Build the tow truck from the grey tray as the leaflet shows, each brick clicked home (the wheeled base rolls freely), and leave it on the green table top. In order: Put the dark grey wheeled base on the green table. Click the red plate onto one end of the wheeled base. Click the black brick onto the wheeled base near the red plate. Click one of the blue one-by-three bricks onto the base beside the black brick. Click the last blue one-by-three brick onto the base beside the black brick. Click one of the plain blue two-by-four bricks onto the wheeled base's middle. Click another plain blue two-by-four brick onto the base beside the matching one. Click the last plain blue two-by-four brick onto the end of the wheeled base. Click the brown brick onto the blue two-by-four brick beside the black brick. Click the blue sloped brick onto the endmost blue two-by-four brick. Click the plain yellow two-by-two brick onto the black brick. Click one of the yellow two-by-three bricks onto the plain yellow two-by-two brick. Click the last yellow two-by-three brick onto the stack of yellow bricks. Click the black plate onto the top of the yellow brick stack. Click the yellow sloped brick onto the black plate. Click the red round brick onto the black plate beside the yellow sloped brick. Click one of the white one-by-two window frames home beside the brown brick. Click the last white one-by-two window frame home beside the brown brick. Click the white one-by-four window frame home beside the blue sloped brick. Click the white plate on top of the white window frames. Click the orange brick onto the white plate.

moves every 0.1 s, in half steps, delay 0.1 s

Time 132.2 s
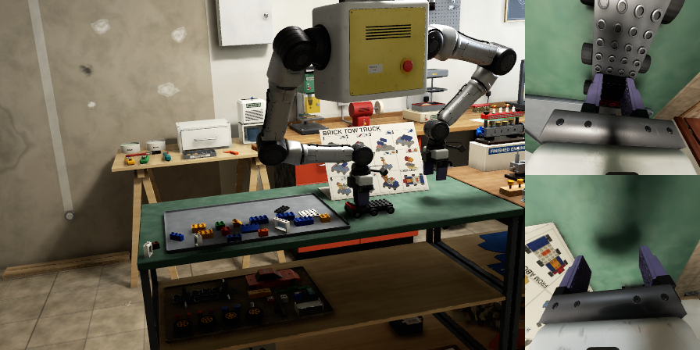C515 R659628700500600500522500403077e712520703 L583642671500600500523500403031e503581656

L500500500500500500506
hold
hold
hold
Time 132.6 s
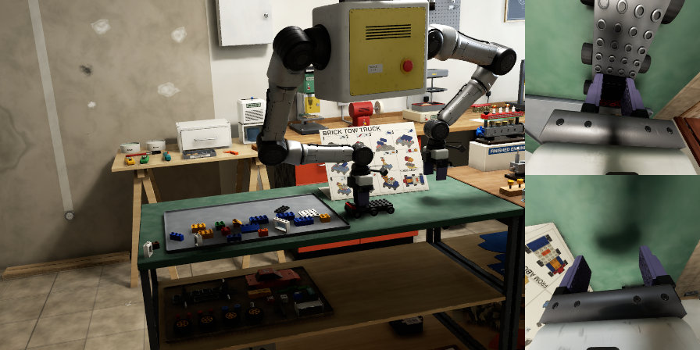C515 R659628700500600500522500403077e712520703 L583642671500600500523500403033e503581656

hold
L500496500
L500484500
L497472499
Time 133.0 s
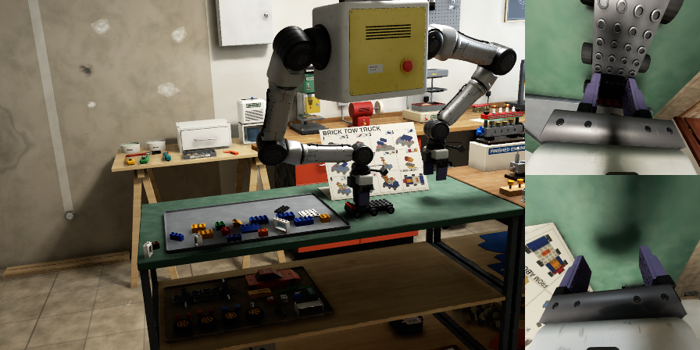C515 R659628700500600500522500403077e712520703 L583641671500600500523500403037e503581656

L483462493500494500500
L463458484500488500500
L434472471500478500500
L413490463500468500522
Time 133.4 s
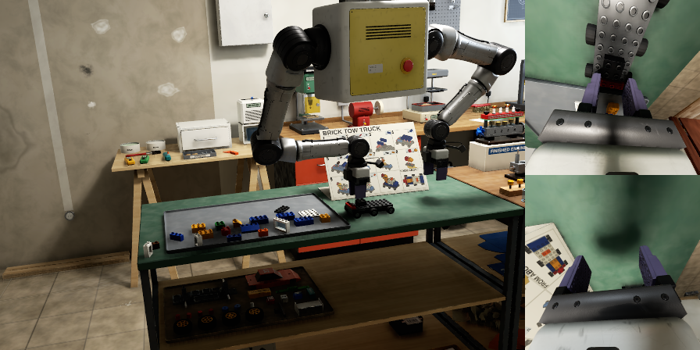C515 R659628700500600500522500403077e712520703 L577633669501600500529500404037e499580655

L402502456498464501500e410488436
L402502456500464500500
L403502460500466500500
L402502458500466500500
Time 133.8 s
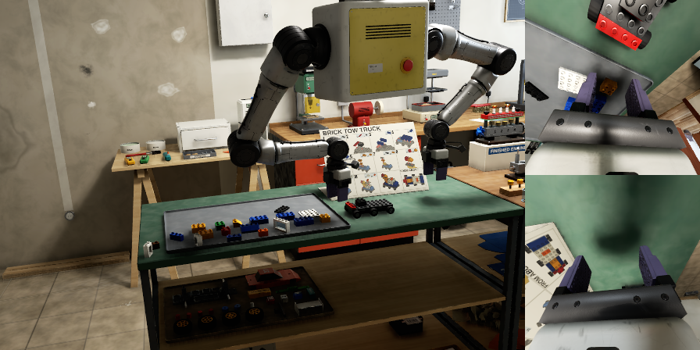C515 R659628700500600500522500403077e712520703 L557632660501600500552500415053e480578642

L402502456500466500500
L402502458500464500500
L404502457498464501500e430452426
L404502457498466501500e433444429
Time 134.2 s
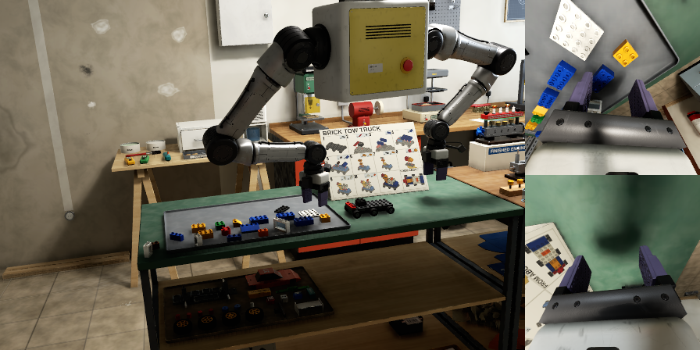C515 R659628700500600500522500403077e712520703 L536633651501600500573500431059e463571625

L403506460501466502500e440440425
L402508458501466502500e446438423
L404510457500466500500e452434427
L405510459500464500500e460432433
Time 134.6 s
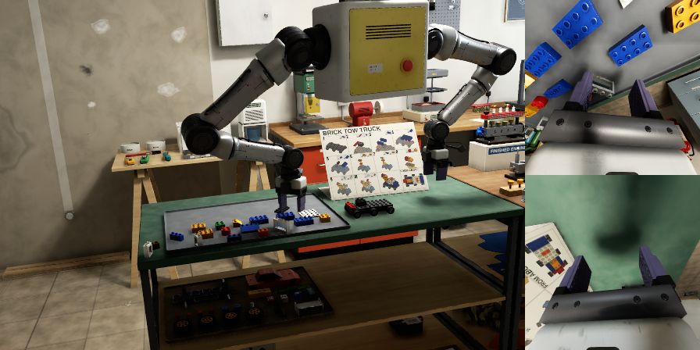C515 R659629700500600500522500403077e712520703 L516634642500600500588500452059e450558609

L402510458500464500500e465430438
L404512457500466500500
L404512457500466500500
L405512459500466500500
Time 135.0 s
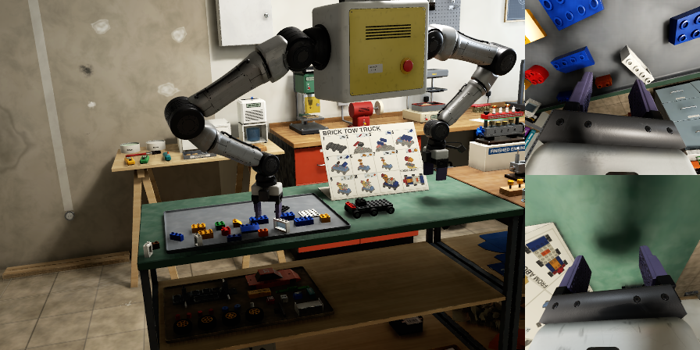C515 R659629700500600500522500403077e712520703 L495636632500600500597500476059e442544595

L405512459500466500500
L407510460500468500500
L422510466500472500500
L441512475500478500500
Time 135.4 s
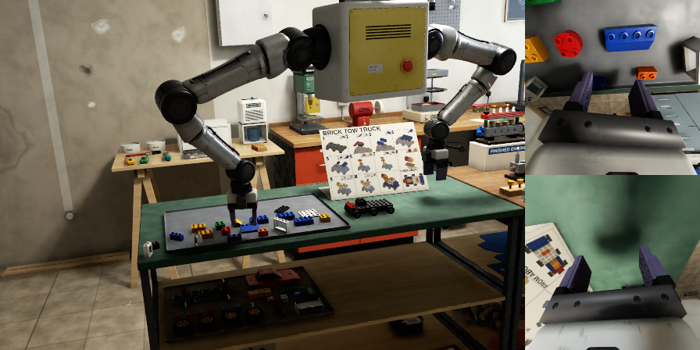C515 R659628700500600500522500403077e712520703 L475639624500600500600500500059e439531586

L463514484500486500500
L480514492
L493508498500498500500
hold
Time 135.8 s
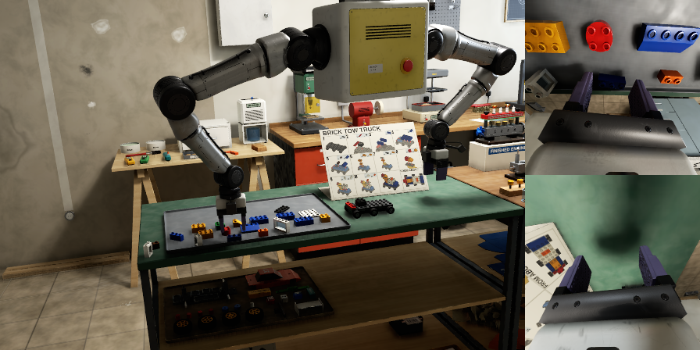C515 R659628700500600500522500403077e712520703 L468641621501600500600499509059e439528584

L500500500
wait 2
L503514501
L503528501501498502500
L503524501
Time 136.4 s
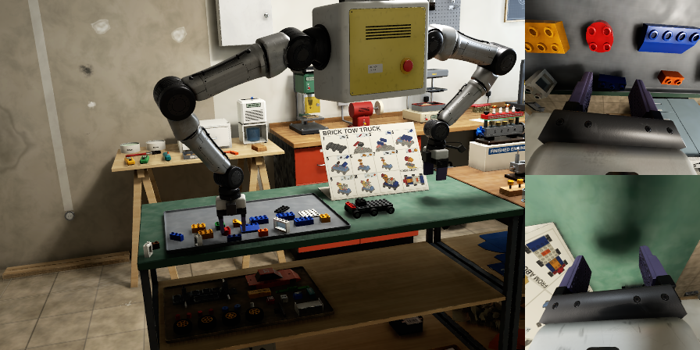C515 R659629700500600500522500403077e712520703 L468642621501600500600499509059e439529585

L500512500
L498508501
L500510500
hold
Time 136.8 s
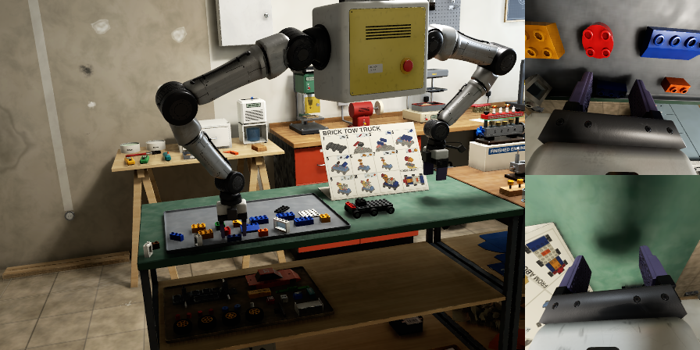C515 R659629700500600500522500403077e712520703 L469646621500600501599500510059e440532586

hold
hold
L500500500500500500460
L500500500500500500460
L500500500500500500460
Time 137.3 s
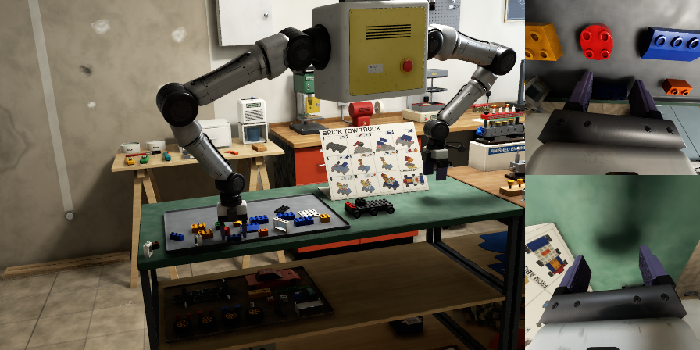C515 R659628700500600500522500403077e712520703 L469647621500600501599500510059e440533586

hold
L500500500500500500460
L500500500500500500490
L501492502500500500490
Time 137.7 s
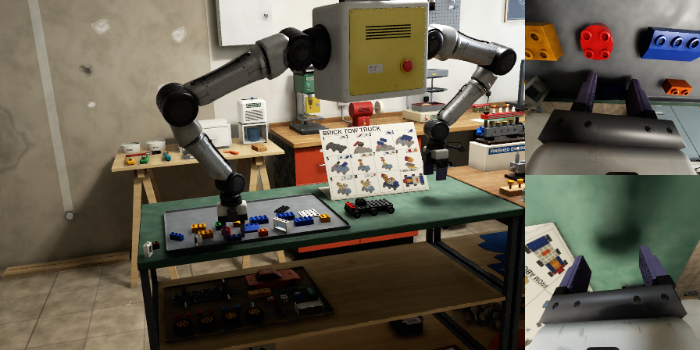C515 R659628700500600500522500403077e712520703 L469647621500600501599500510047e440533586

L501478502500500500490
L511466507
L530460516
L558462530499498498500
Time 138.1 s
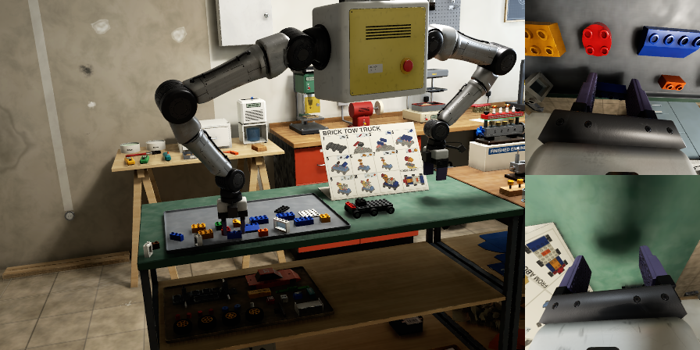C515 R659629700500600500522500403077e712520703 L470643621500600501599500510047e439530585

L580470541499496498500e504528524
L591476549
L594478550500498500500
L595482547
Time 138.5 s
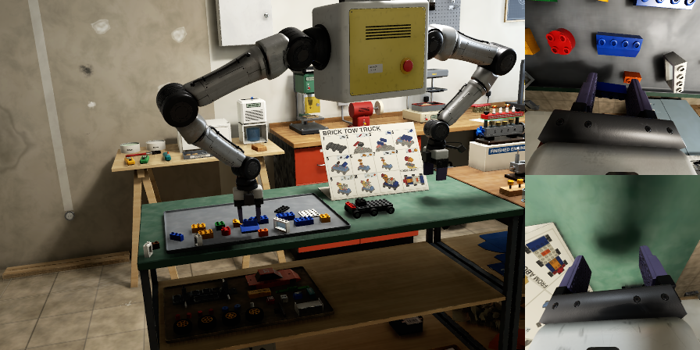C515 R659629700500600500522500403077e712520703 L485636630500600500599500512047e440535589

L596486549500496500500
L596488549
L596492551500496500500e540576559
L594496550
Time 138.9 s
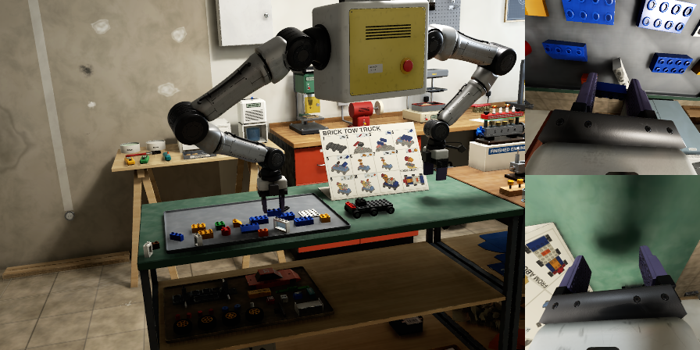C515 R659628700500600500522500403077e712520703 L505633640500600500599500514047e445550597

L594496552500498500500
L596496549500498500500
L596496549500496500500
L596496549e570562568
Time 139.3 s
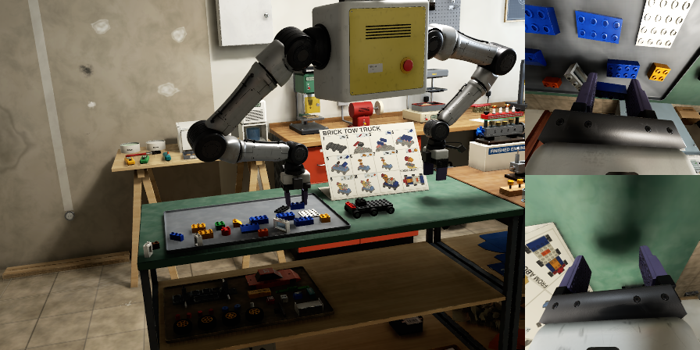C515 R659629700500600500522500403077e712520703 L525632651500600500599500516047e457566610

L596496549500498500500
L594494552500498500500
L596494549500496500500
L596496549e587538560
